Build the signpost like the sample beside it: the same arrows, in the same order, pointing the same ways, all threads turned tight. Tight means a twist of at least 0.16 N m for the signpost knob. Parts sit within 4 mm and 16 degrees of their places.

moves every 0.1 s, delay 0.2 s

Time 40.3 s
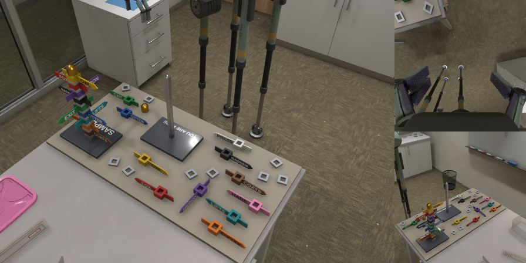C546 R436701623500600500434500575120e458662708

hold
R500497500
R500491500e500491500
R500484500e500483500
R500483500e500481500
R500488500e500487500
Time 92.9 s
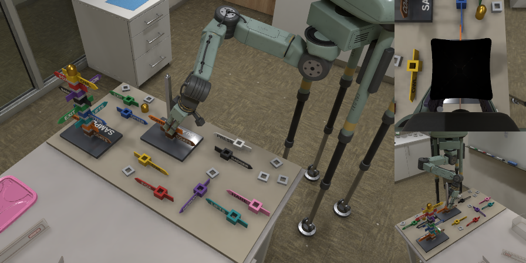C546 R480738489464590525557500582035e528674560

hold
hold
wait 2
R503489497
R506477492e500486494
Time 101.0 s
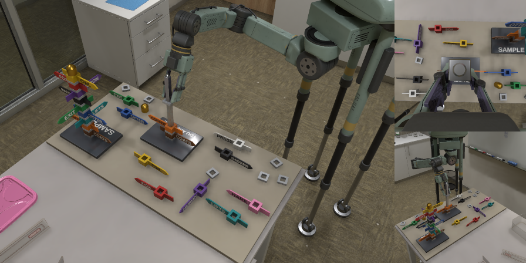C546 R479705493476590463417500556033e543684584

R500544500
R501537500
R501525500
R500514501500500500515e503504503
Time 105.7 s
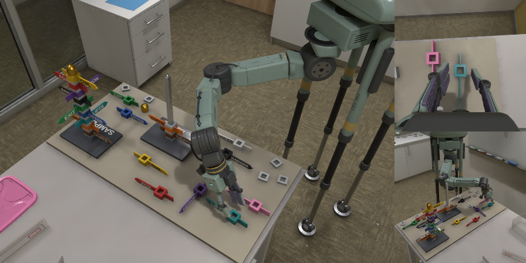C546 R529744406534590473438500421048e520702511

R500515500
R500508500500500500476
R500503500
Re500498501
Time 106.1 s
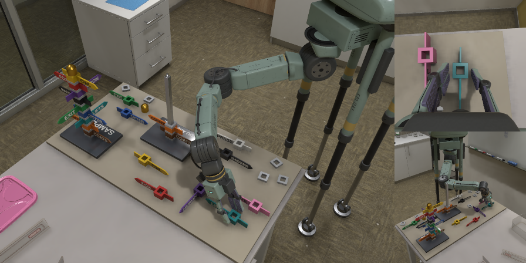C546 R529752406534590473438500421048e521707512

R500501500
hold
hold
hold
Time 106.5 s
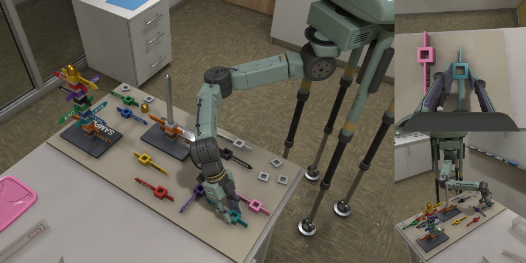C546 R529753406534590473438500421033e521707512

hold
hold
R498490503
R496477508
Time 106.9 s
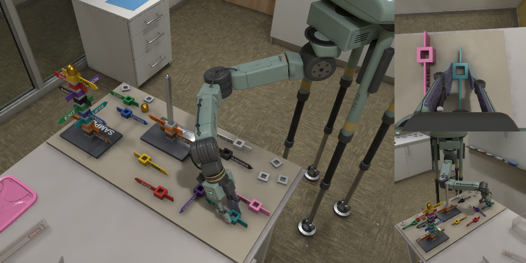C546 R529753406534590473438500421033e521707512

R491463517e495480513
R487455525500501500500e495477521
R482450532500504500500e496477529
R481450536500508499500e497478532
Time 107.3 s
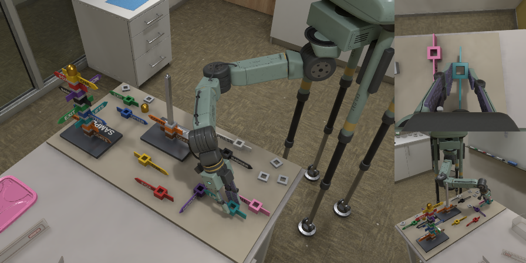C546 R527743411534590473438500422033e520703514

R480452538500515499500e499478539
R480454538500520500500e501478542
R479454538500525500500e504477543
R478454539500529499500e507475544
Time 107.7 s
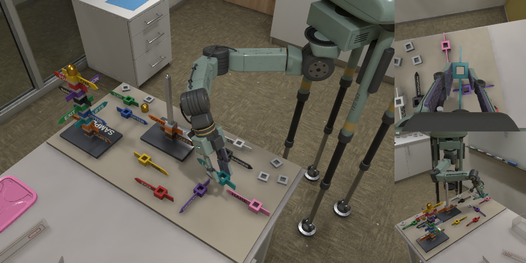C546 R519722426530590467427500432033e519694528

R479457538500530499500e510475542
R478459539501530500500e512474540
R477458541501531500500e515473538
R478460541500530499500e517473535
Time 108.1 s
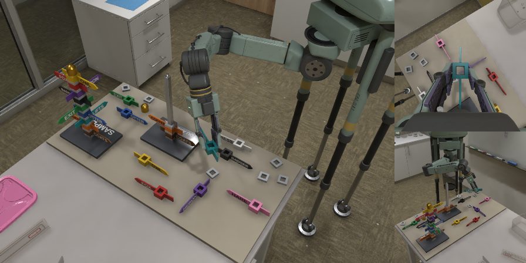C546 R510704442514590458406500467033e522684546

R477460542500530500500e519472534
R476462542500530500500e520472529
R474462545500531500500e521472527
R474464545500529500500e522474524
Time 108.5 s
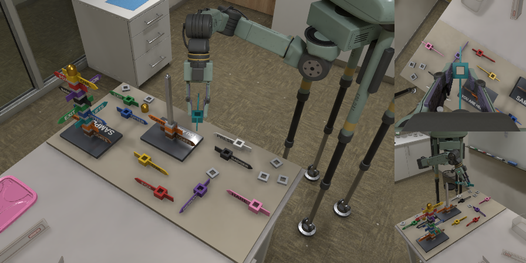C546 R501687459496590456400500510033e529673561

R472467548500526500500e521477521
R472473547501521500500e518483517
R471481544500515500500e513491514
R473491538500509500500e509498511
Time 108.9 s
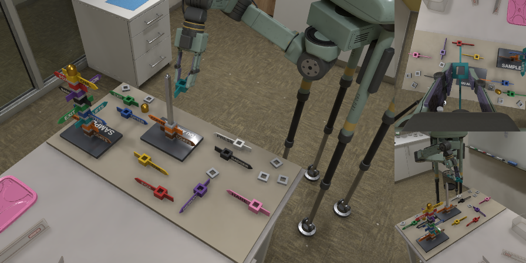C546 R491673478480590461412500547033e538663571

R478501527
R484507517
R491506507
hold
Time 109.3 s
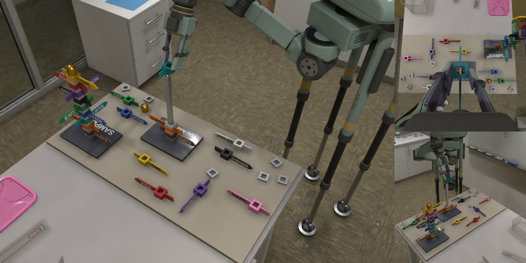C546 R481670492476590463418501557033e542662576

hold
hold
hold
hold
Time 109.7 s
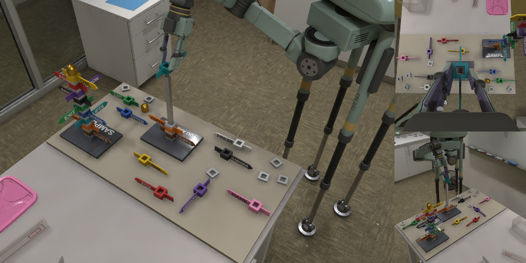C546 R479671493475590464418500557033e542663577

hold
R500506500
R500512499
R500515499
R500515500
R500518501e502507506
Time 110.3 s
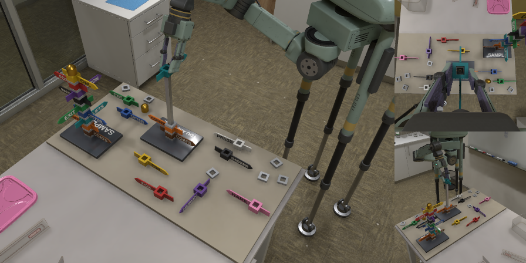C546 R479675493475590463417500556033e542664577

R500522501
R500530500
R500538500
R500544500e502522510
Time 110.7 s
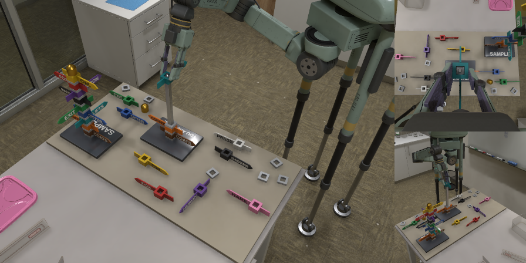C546 R479682493475590463417500557033e542668580

R500547500e503523510
R500550500e503525509
R500549500e503527508
R500550500e503526507
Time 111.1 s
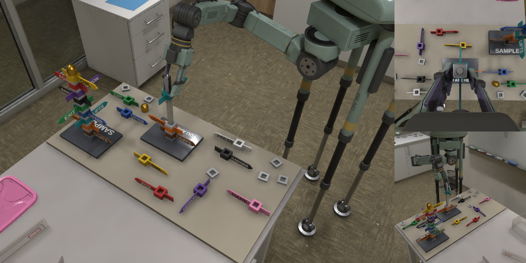C546 R479698493475590464417500556033e543677584

R500548500
R500542500
R500536500
R500523500501500500500
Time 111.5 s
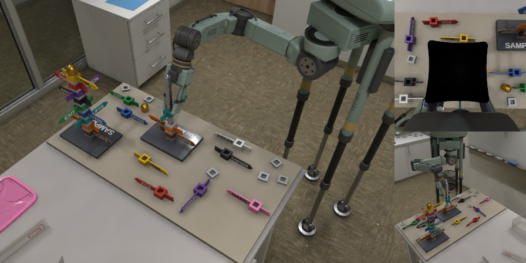C546 R479718493475590463417500556033e544688587

R500514500501500500515
R500506500
R500503501
R500501501
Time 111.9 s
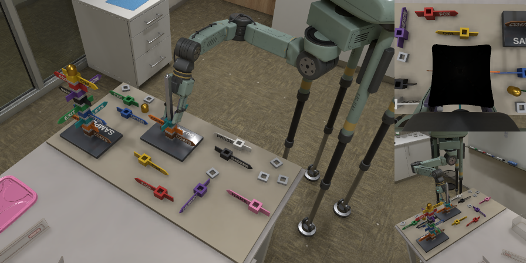C546 R479730493475590464417500556038e545695587

hold
hold
hold
R503489504e503491503
R505478510e507486507
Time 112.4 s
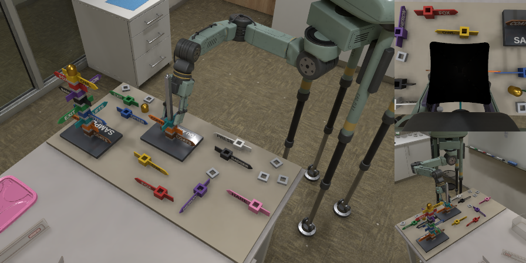C546 R479730493475590464417500556048e545695587

R509471525
R511475539500501500500
R508488553500504500500
R501501562500507500500e538506529
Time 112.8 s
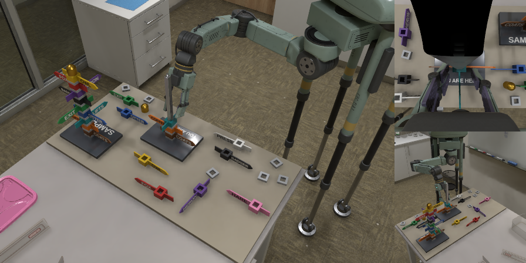C546 R481723498475590464417500556048e548691590

R489510565500511499500e534508523
R478511561500515499500e524506515
R467510555500517500500e512503506
R459510551501518500500e500501500
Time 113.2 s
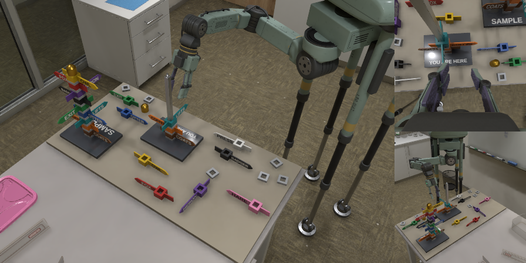C546 R482722522472590466423500564048e563694601

R452510547501519500500e492498495
R449512541500518500500e485497491
R446513538500518501500
R445516535501518501500
